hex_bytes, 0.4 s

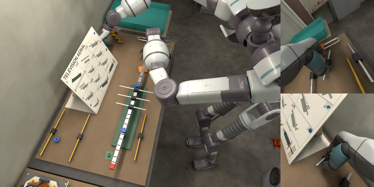R -213 1090 1143, 7 99 -16, -92 0 -39, 25, tips 21 26 153, 22 90 154, 9 54 93. L 150 1087 1190, 0 100 1, -9 1 -100, 14, tips 21 -33 153, 23 -81 154, 9 -54 86. Base. Camera 1119, 4 80 59, 100 -5 0

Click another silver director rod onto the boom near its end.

7FC7F97FE79A7FCAB4DF48038548058067A98048008008007DC87B6307EE802772FF98008008008008008008017FD7C6800800800
